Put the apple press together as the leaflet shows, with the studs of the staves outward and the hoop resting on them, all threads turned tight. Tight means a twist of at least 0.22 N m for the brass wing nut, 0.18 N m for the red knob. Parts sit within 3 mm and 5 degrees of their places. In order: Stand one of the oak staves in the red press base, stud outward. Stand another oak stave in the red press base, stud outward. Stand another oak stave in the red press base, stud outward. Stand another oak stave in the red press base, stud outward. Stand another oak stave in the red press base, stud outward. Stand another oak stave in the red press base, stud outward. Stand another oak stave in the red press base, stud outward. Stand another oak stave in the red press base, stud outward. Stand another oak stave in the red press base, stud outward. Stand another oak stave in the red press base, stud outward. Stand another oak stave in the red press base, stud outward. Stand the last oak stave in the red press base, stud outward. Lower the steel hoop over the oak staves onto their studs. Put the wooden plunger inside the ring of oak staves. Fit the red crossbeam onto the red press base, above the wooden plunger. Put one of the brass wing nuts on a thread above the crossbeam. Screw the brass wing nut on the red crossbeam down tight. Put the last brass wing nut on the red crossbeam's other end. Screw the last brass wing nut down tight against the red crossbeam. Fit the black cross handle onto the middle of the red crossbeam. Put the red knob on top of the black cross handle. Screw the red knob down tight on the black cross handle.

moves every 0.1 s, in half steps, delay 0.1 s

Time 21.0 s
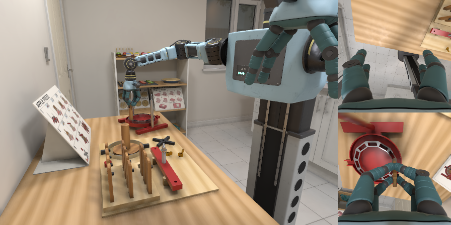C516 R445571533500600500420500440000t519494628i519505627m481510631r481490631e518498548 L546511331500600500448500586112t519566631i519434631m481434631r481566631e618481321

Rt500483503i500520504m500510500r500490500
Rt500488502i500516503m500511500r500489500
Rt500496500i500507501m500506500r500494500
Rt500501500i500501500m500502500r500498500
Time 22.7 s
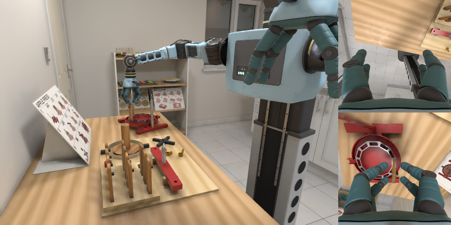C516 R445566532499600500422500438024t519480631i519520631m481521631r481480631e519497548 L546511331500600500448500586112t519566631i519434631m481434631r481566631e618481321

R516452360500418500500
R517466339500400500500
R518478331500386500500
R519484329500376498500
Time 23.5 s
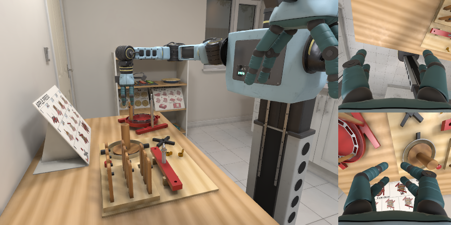C516 R449557485500600500523500403024t519480631i519520631m481521631r481480631e506502539 L546511331500600500448500586112t519566631i519434631m481434631r481566631e618481321

R519500339500368500500e427516410
R519500339498368500500e429520398
R518504335498370500500e433520387
R520508333498372500500e440518378
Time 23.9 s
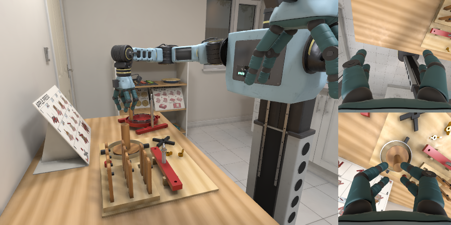C516 R452557459500600501582500442024t519480631i519520631m481521631r481480631e494505526 L546511331500600500448500586112t519566631i519434631m481434631r481566631e618481321

R520514331498378500500
R520520331498386502500
R518534347498404502500
R516546372498422502500
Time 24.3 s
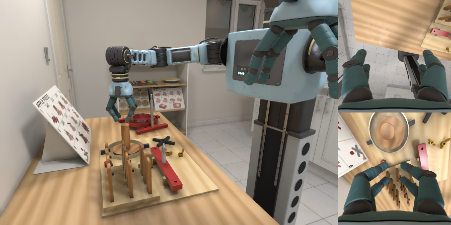C516 R454559433501600501600499504024t519480631i519520631m481521631r481480631e485507506 L546511331500600500448500586112t519566631i519434631m481434631r481566631e618481321

R513540415498450502500
R507526456498472502500
hold
hold
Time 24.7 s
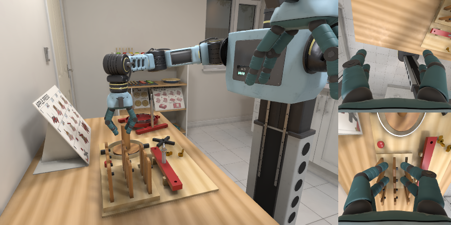C516 R456565419500600501595500532024t519480631i519520631m481521631r481480631e483510491 L546511331500600500448500586112t519566631i519434631m481434631r481566631e618481321

hold
hold
hold
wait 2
R501500504
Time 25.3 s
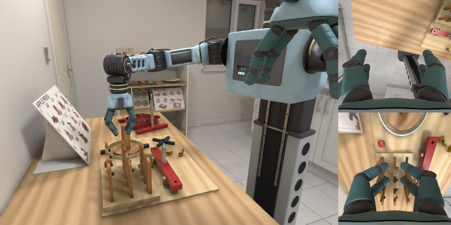C516 R456565419499600500594500533024t519480631i519520631m481521631r481480631e483510491 L546511331500600500448500586112t519566631i519434631m481434631r481566631e618481321

hold
hold
hold
R500524502
R500548502
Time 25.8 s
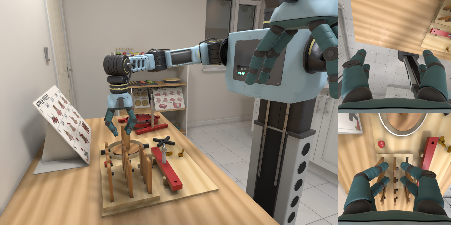C516 R456566419499600500594500533024t519480631i519520631m481521631r481480631e483510491 L546511331500600500448500586112t519566631i519434631m481434631r481566631e618481321

R500558502
R501554504t500504500i500496500m500495500r500504500
R500534502
Rt500505500m500495500r500504500
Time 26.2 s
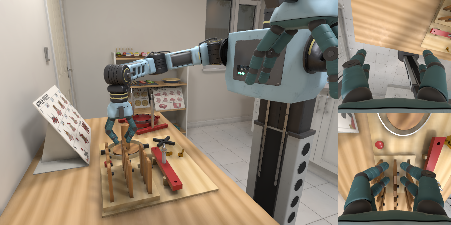C516 R455574419500600500594500533021t519481631i519518631m481519631r481481631e483513490 L546511331500600500448500586112t519566631i519434631m481434631r481566631e618481321

R502506502t500505500i500496500m500495500r500504500
Rt500504500i500496500m500495500r500504500
Rt500504500m500495500r500504500
Rt500505500i500496500m500495500r500504500
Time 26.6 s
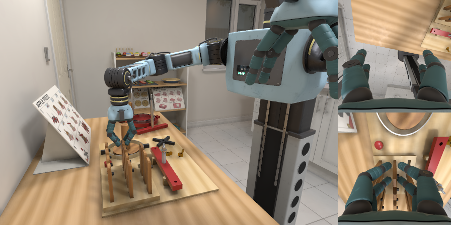C516 R456576419500600500594500533011t519487631i519514631m481513631r481486631e484514490 L546511331500600500448500586112t519566631i519434631m481434631r481566631e618481321

Ri500496500m500495500r500504500
Rt500505500i500496500m500499500r500499500
Rt500505500i500496501m500501500r500499500
Ri500496500m500501499
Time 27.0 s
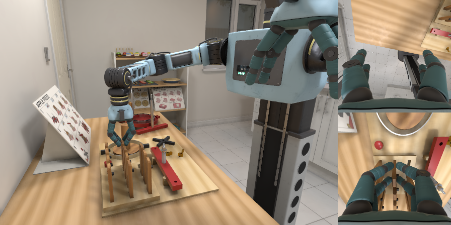C516 R456576419499600500594500533001t519492631i519510631m481511632r481486631e484514491 L546511331500600500448500586112t519566631i519434631m481434631r481566631e618481321

Rt500503500i500496500
Rt500502499i500497498m500495498r500504498
Rt500508496i500488494m500485495r500514495
Rt500503498i500495497m500493498r500506498
R500494502
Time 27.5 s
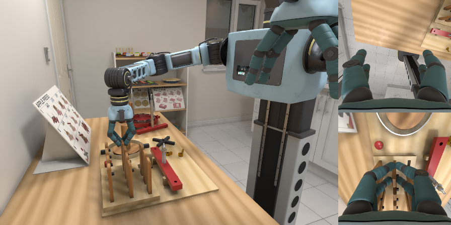C516 R455576419499600500594500533000t519495631i519507631m481510631r481487631e484514491 L546511331500600500448500586112t519566631i519434631m481434631r481566631e618481321

R500484502i500496498
R503458506500504498500
R509434517500510498500
R525426555500528500500
